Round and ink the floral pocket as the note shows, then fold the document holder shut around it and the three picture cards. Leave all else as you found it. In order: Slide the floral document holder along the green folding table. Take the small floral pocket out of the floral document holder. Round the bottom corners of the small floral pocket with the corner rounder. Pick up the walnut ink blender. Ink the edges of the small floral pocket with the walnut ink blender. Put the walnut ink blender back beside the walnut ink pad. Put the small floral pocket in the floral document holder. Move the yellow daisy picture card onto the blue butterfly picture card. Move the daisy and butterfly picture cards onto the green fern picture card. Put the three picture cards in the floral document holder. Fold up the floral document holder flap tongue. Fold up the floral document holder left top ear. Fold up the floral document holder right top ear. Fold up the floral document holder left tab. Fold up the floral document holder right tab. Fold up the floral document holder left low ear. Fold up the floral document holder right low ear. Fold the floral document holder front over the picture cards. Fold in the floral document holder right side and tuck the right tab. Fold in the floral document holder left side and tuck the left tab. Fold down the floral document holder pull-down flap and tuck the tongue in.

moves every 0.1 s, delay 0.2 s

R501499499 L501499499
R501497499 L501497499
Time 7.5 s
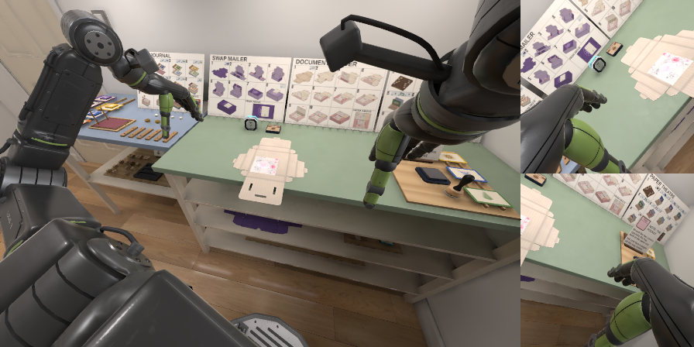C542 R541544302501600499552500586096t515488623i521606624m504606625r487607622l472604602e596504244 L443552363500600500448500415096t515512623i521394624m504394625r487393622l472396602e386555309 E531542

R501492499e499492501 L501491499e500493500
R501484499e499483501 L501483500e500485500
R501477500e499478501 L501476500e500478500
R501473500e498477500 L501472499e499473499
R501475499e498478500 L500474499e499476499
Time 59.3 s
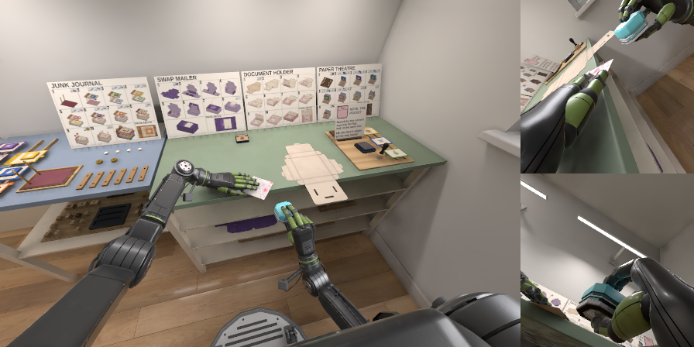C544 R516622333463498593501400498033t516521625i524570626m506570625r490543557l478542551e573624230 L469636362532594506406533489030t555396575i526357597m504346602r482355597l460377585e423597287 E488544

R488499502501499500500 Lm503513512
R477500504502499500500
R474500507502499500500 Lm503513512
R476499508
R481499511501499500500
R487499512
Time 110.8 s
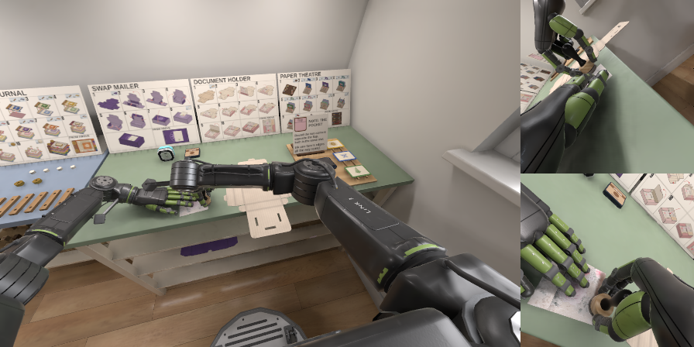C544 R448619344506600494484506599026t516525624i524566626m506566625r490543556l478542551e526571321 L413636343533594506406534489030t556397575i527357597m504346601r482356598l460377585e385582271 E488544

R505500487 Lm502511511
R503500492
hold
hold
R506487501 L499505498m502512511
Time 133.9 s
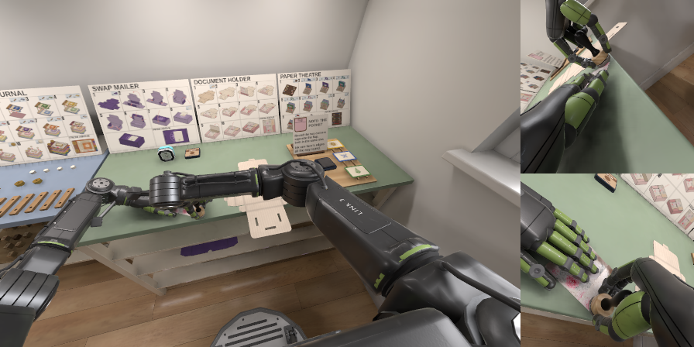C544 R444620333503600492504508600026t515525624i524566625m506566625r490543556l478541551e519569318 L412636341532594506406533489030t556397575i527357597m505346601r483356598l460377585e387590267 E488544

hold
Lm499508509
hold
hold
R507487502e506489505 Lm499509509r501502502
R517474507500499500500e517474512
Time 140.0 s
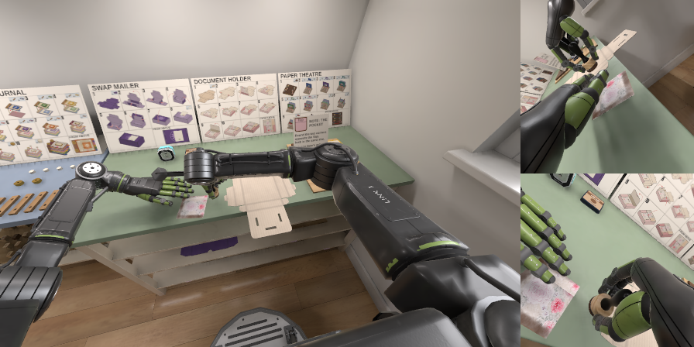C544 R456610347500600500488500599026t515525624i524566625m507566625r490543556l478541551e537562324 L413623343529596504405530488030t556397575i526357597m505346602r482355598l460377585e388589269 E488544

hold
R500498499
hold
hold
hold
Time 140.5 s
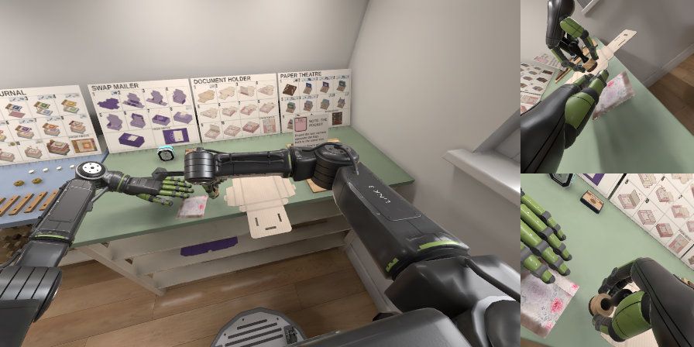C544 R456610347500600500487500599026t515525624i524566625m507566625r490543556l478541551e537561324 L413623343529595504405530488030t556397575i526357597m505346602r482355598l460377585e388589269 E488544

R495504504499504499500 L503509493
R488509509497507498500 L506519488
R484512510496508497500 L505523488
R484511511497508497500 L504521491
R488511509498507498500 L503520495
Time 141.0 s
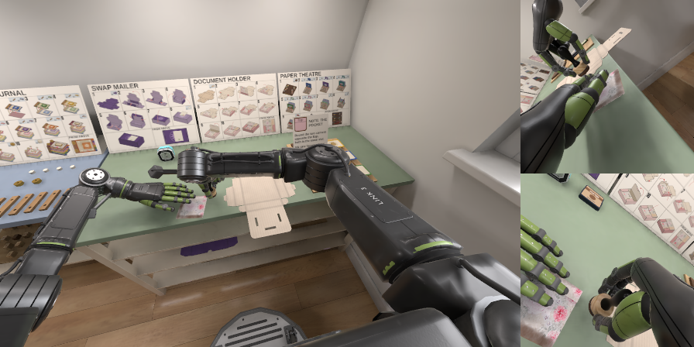C544 R451613350503600496496504600026t515525624i524566625m507566625r490543556l478541551e529563322 L414630339529596504405530488030t556397575i526357597m505346602r482355598l460377585e388593265 E488544

R492511506498505499500 L502517498
R496510503 L502510499
R499508501 Lm500502502
Li501502502m500503503
R501501500 Li501503503m500504504
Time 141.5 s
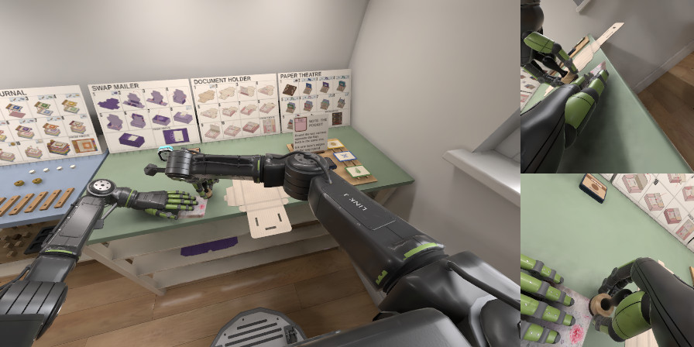C544 R447619353505600492503508600026t515525624i524566625m507566625r490543556l478542551e521565320 L415636339531595506406532488033t556397575i526355595m504343598r482353595l460377585e390596265 E488544

Lm500505505r500503503
Li501504504m500506506r500503504
R501500499 Lm500506507r500503504
R501499497 Li501504504r500503504
R501499494 Lm500506508r500504504
R501499489 Li501504505m499507508
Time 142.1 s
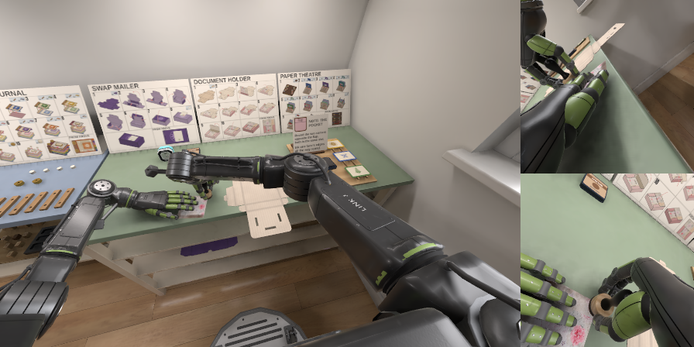C544 R447620353505600493503507600026t515525624i524566625m507566625r490543556l478542551e520566320 L415636339532595506406532488031t556397575i527356595m505345599r482354596l460377585e390596265 E488544

R502500484
R502500482 Lm499507508
R502500482 Lm499507508
R502500483e499500500
R502500485e499500500 Lm499508508
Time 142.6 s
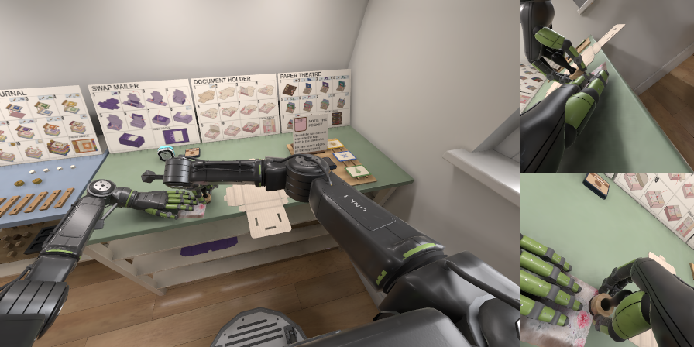C544 R447619346504600493503507600026t515525624i524566625m507566625r490543556l478542551e522567320 L415636339532594506406533489031t556397575i527356596m505345600r482355597l460377585e390596265 E488544

R502500487e499500500 Lr501503503
R502500487t503520494i498489497 Lm499508509
R501500487 Lm499508509
R501500488
R501500489 Li500503504m499509509
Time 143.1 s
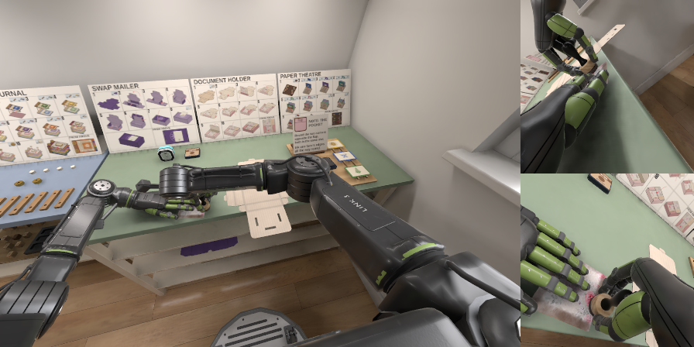C544 R447620339505600493503507600026t515525624i524566626m507566625r490543556l478542551e522567320 L415636339532594506406533489031t556397575i527357597m505346601r482355597l460377585e390596265 E488544

R501500491
R501500492
R501500492
R501500492 Li500502502m499509510
R501500492 Li500503503
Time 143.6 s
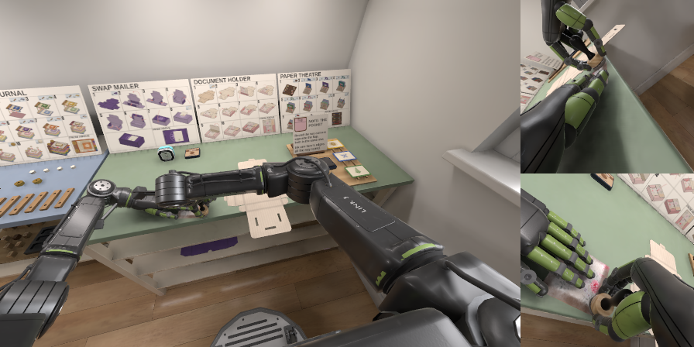C544 R448620334505600493503507600026t516525624i524566626m506566625r490543556l478541551e522568320 L415636339533594506406533489030t556397575i527357597m504346601r482356598l460377585e390596265 E488544

R501500492 Lm499510510r500502503
R501500493
R501500495
Lm499510510
Lr500501502
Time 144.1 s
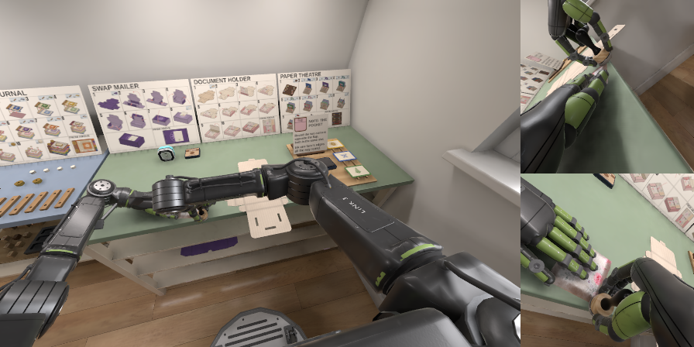C544 R448620330504600493503507600026t516525624i524566626m506566625r490543556l478541551e521569320 L415636339533594506406533489030t556397575i527357597m504346601r482356598l460377585e390596265 E488544

hold
R502498500 Li500502502
R507486503 Lm499511510r501501501
R515474508e515476510 Lm499511511
R531473519501498501500e533470515
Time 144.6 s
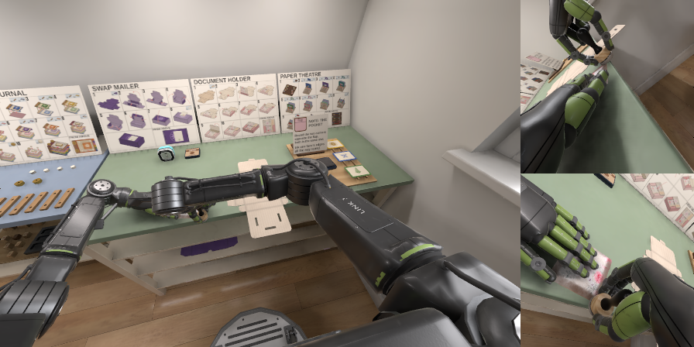C544 R448619330505600493503507600026t516525624i524566626m506566625r490543556l478541551e522568320 L415636339533594506406533489030t556397575i527357597m504346601r482355598l460377585e390596265 E488544

R547479530502496501500e552479515 L499503498r500501501
R555483536502496502500e561487511 L500493498
R556485538502496502500t501520494e562491505 L500483498
R555485537502495501500e560491500 L499478499i501500500r500500499
R555486536502495501500e560499494 L501479498500498503500i500498498m500502502
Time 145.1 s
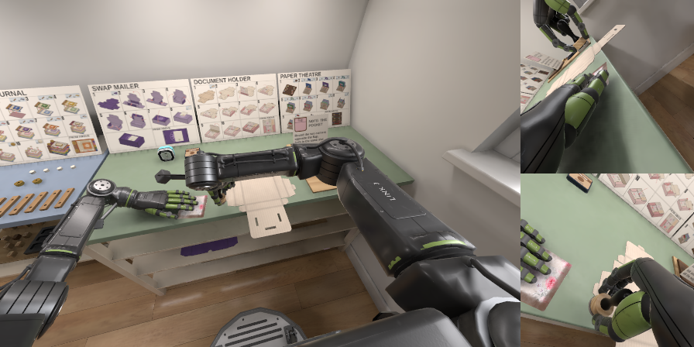C544 R469608344503600495498505600026t516525624i524566626m506566625r490543556l478541551e549557326 L415634339531595505406532489027t556397575i527358599m504350606r482356599l460377585e389595264 E488544

R554489533502496501500e556501490 L507488492499487502500m501493493r500499499
R553489532502497501500 L514494486500474501500m501491492
R554494529501497501500 L518500480500467500500m501493492
R556494530501498501500 L519498480501465499500
R559499529501499501500e541499480 L520498480500465499500m500498497
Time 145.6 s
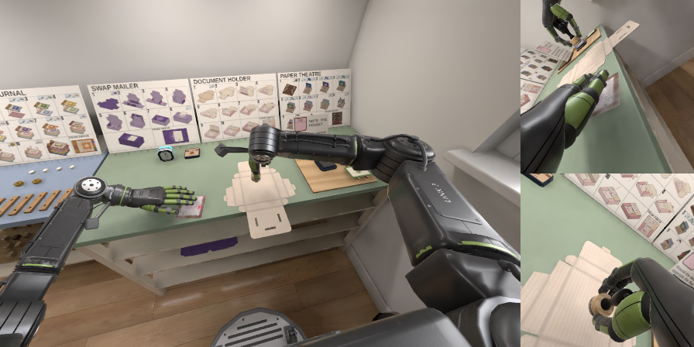C544 R497602362501600499490502599026t515525624i524566626m506566625r490543556l478541551e578556320 L418628335526596511411528465029t556397575i527357597m504348604r482355597l460377585e382599247 E488544

R559501528e536498480 L521498480500465500500m500497497
R557503525501500500500e533499479 L521498481501467500500
R553503522e527499481 L521498482501469499500
R551504521 L520498483501469499500m500498498
R553505522 L519500483500468500500m500499499
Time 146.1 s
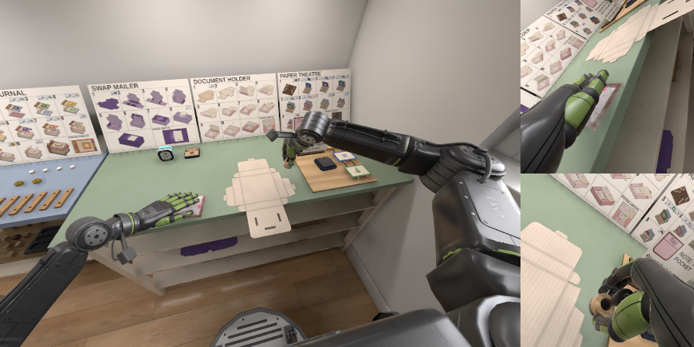C544 R528603377500600500488500599026t515525624i524566626m506566625r490543556l478542551e596555309 L428628325514596525449528419030t556397575i527357597m505346602r482355598l460377585e380602225 E488544

R555504523 L517501485500469500500m500499499
R557505523 L513505488500474500500
R553508521 L508511491499482501500
R543513517501500500500 L503515495499492501500
R528517511 L500517498
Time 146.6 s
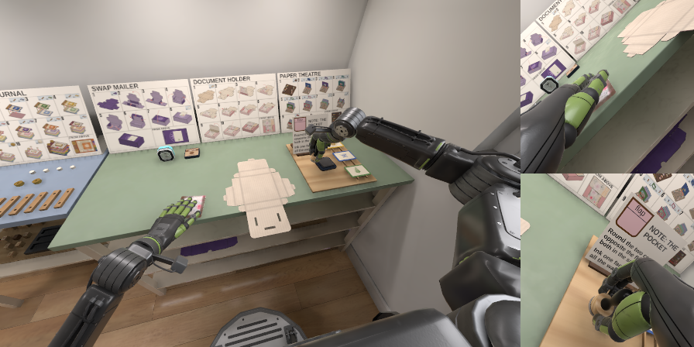C544 R556606390500600499488501599026t515525624i524566626m506566625r490543556l478541551e604557303 L436629318501595530497530405031t556397575i527357597m505345600r482355598l460377585e402620217 E488544

R512518505e500502500 L499517500
R502515501e499502501 L500514499500500500500
R499507499 L500507499
L497504499499503500500
L491503500498509500500r500502502
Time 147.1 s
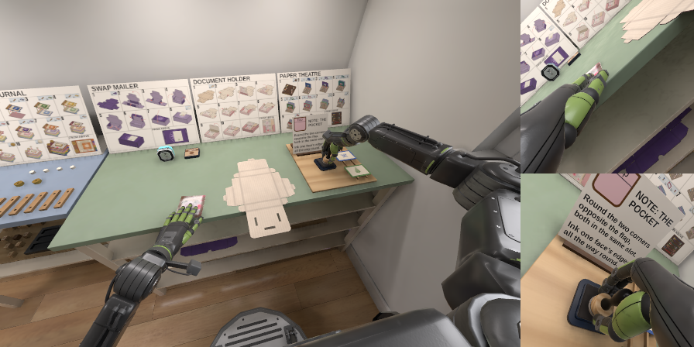C544 R567614394500600500488500599026t515525624i524566626m506566625r490543556l478542551e604558302 L436636318499595530500530405032t556397575i527355595m505344599r482354596l460377585e405621214 E488544

L485503502498515500500i500502502m500502502
L481503503498519500500
R498494499 L480503505498521500500i500503503m500503503r500503503
R495478497 L479503507498522500500m500506505
R484470493 L478503509498523499500i500503504r500503503
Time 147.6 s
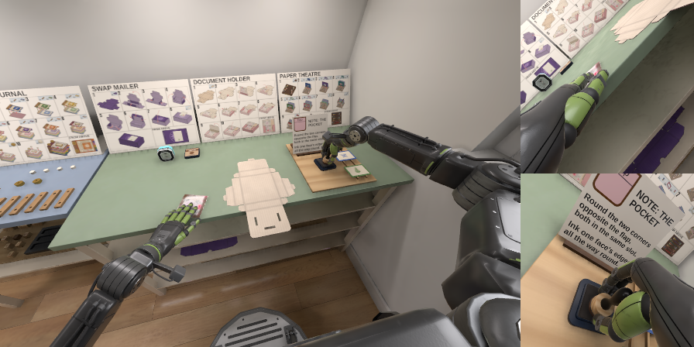C544 R567614394500600500488500599026t515525624i524566626m506566625r490543556l478541551e604558302 L431636319505595530478531407032t556397575i527355595m504344599r482354596l460377585e386608216 E488544

R465478485 L477504509497522500500i500503504m500506506
R451488480 L476504510496520501500m500506507r500502503
R444492477 L477505513496521501500m500507508
R442493476e485497514 L478505516497522501500i499504504m500507508
R438494475e481496517 L480505517497524500500i498504505r499503503
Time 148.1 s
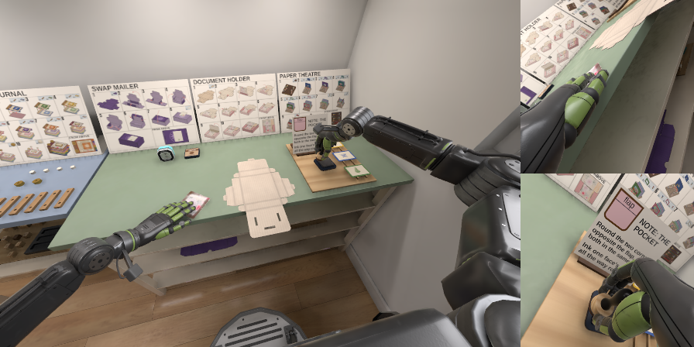C544 R551604388500600501488500599026t515525624i524566626m507566625r490543556l478541551e602556304 L421636325516595526443531423031t556397575i528355595m505345599r483355597l460377585e370588227 E488544

R436494474e474496521 L482505519496525501500i498504505m499507508r498503503
R435496473 L484505520496525501500m499507509
R436496473 L486505521497524502500
R435500472 L489506520497523503500i498504505m499508509
R435501473 L492505519497521504500i498505505
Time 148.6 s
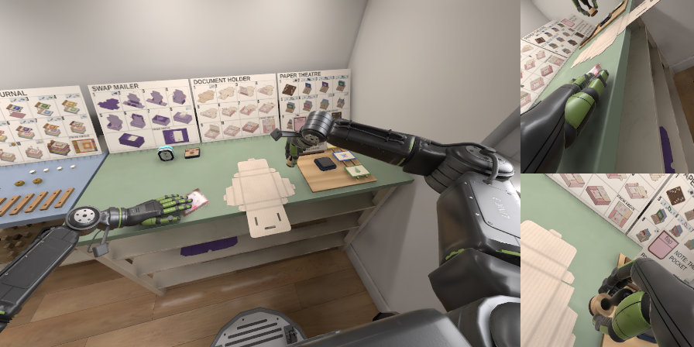C544 R518601374500600501488499599026t515525624i524566626m507566625r490543556l478541551e588555315 L412636334528595517416532456031t556397575i528356596m505345600r483355597l460377585e378594247 E488544

R436504473499499500500e448501520 L494505518497519504500
R437507474e447502516 L495505516497516504500i498505504m499509509
R437509474e443505512 L497505510497510504500i498505505m499509509
R436512473e438506508
R437512473 Li498504505m499509510
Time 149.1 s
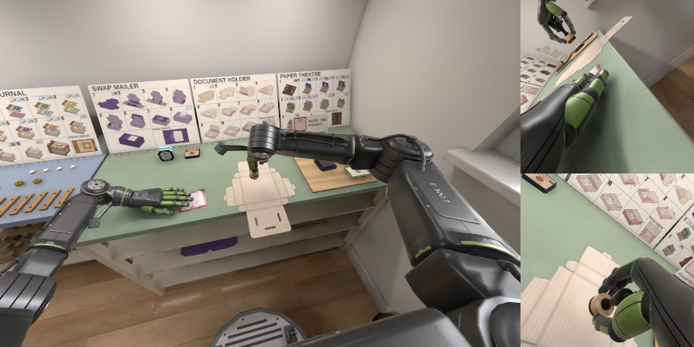C544 R483604359500600500488500599026t515525624i524566626m507566625r490543556l478541551e560558325 L409636344533594507407533488030t556397575i527357596m505346601r482355598l460377585e389588272 E488544

R439512474 L499505499498500505500
R459508483
R484503493 L500505499m499510510
Li498505505
R503499500 Lr500502503
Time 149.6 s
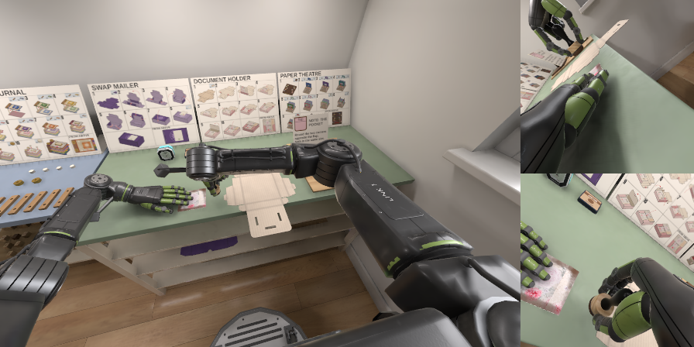C544 R456609348501600500488500599026t515525624i524566626m507566625r490543556l478541551e536560325 L409635344533594506406533490031t556397575i527356596m504345601r482355597l460377585e390587273 E488544

R501500500 Lm499510510
R494503506499501499500
R486507513498502498500 Lm500510511r501502502
R481509516497502498500
R480510516497502498500 Li499504504m500511511
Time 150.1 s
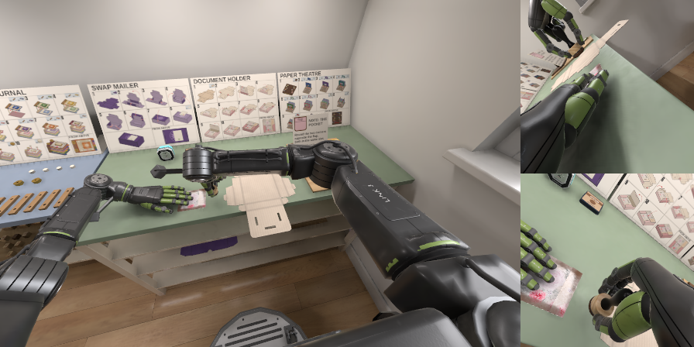C544 R453610350501600499489501599026t515525624i524566626m507566625r490543556l478541551e532561324 L409635344532594506406533490030t556397575i526357597m504346601r481355598l460377585e389587273 E488544

R482511515497502498500 Lr501501501
R484511514498501498500
R490511509e482500493 Li499503504
R496510504500500500500
R500506501 Lm499512511
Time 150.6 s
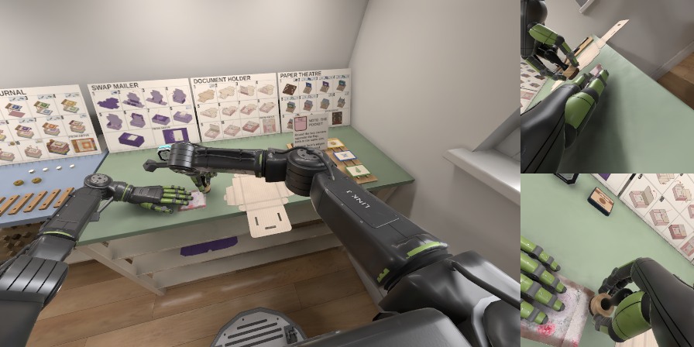C544 R444616358506600493492507599026t515525624i524566626m507566625r490543556l478542551e519562320 L409635344533594506406533489030t556397575i527357597m505346601r482356598l460377585e390587272 E488544

hold
R501499499
hold
Lm499512512r500501501
hold
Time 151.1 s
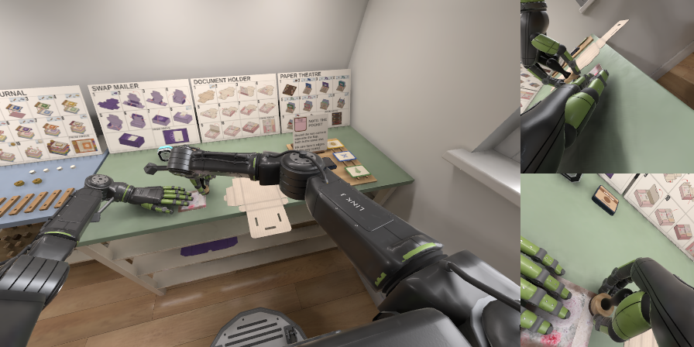C544 R443619358506600493492507599026t515525624i524566626m507566625r490543556l478541551e518563319 L409636344532594506406533489030t556397575i527357597m504346601r483355598l460377585e390588273 E488544

hold
R501500500t501519495
Lm499513513r500501501
hold
Lr500501500
hold
R501500499
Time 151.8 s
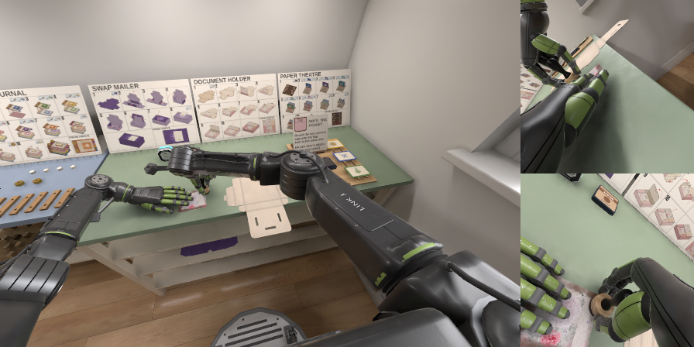C544 R443619358505600493492507599026t515525624i524566626m506566625r490543556l478541551e518564319 L409636344532594506406533489030t556397575i526357597m504346601r482356598l460377585e390588273 E488544

R502500497 Lm499514513r500500501
R503500495
R503500491
R504500488 Lr500499500
R504500488 Li500503503
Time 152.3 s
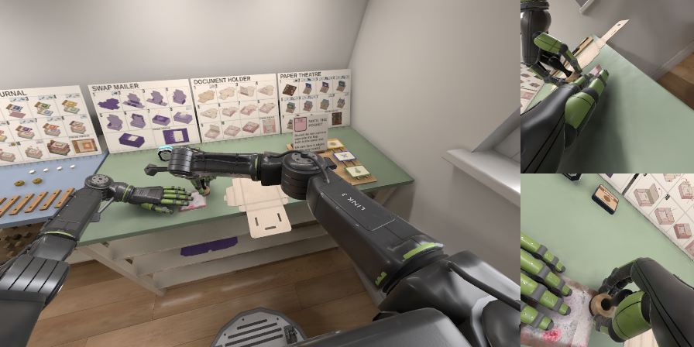C544 R444620356505600494492507599026t515525624i524566626m506566625r490543556l478541551e519564320 L409636344533594506406533489030t556397575i526357597m504346601r482355598l460377585e390588273 E488544

R504500488 Lm500514514
R504500487
R504500487 Lr500500499
R504500487
R503500487 Lm499515514r500501500
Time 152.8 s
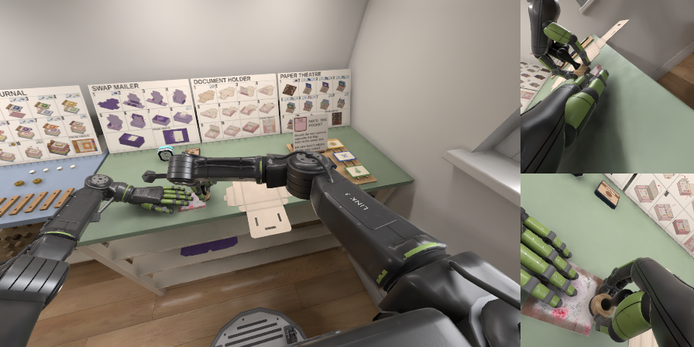C544 R446620350505600494492507599026t515525624i524566626m506566625r490543556l478541551e522565321 L409636344533594506406533489030t556397575i527357597m505346601r482355598l460377585e390588273 E488544

R503500488
R504500488
R504500488 Lr500499500
R504500488
R505500490500500500500
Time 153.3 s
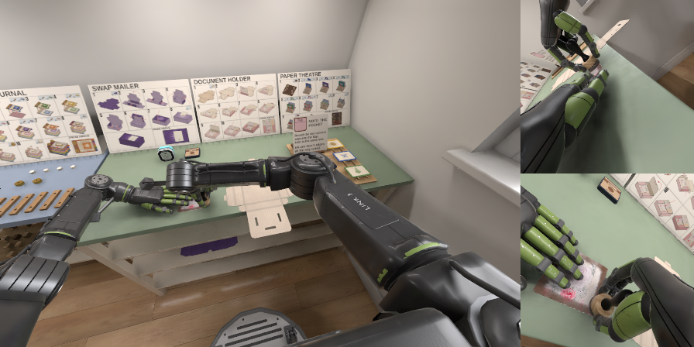C544 R447620343505600494492507599026t515525624i524566626m506566625r490543556l478542551e524566321 L409636344533594506406533489030t556397575i527357597m505346602r482355597l460377585e390588273 E488544

R508500494501501502500 Li500502502
R509500498502500503500e512498504 Lm498515514
R510500500502500503500e514498504
R510500501502500504500t503520494m500491496
R508500501502500503500 Lm498516514
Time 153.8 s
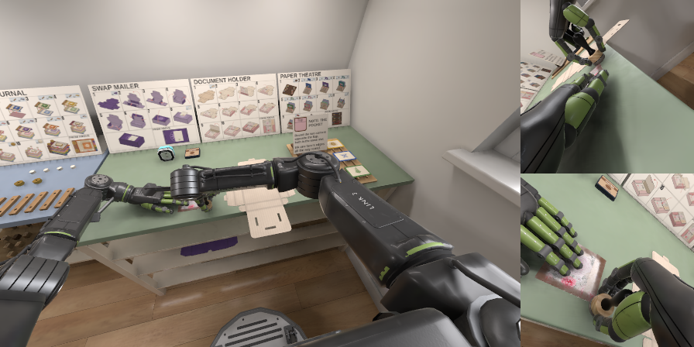C544 R450620341502600496492504600026t515525624i524566626m507566625r490543556l478541551e529566323 L409636344533594506406533489030t556397575i527357597m505346602r482355597l460377585e390588273 E488544

R505500501501500502500 Lr500500499
hold
Lr500501500
Lr500500501
R502495501
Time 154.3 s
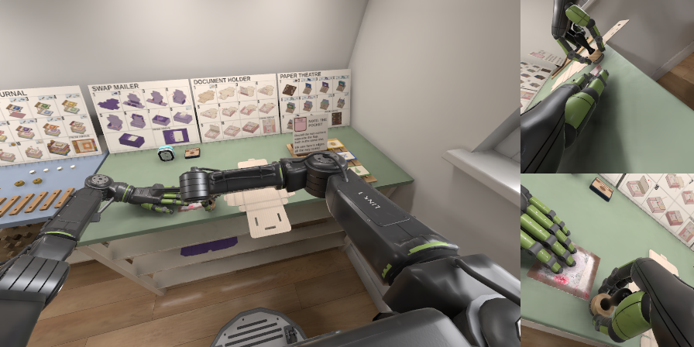C544 R452620341498600498492502600026t515525624i524566626m507566625r490543556l478541551e532567323 L409636344533594506406533489030t556397575i527357597m504346601r482355597l460377585e390588273 E488544

R508483503 Li500501502
R519473508 L500502499m499516515r500499499
R536474517501500500500 L500491499r500498498
R548479524501499499500e547485506 L500481499
R554482527 L499478499i500500499m499512511
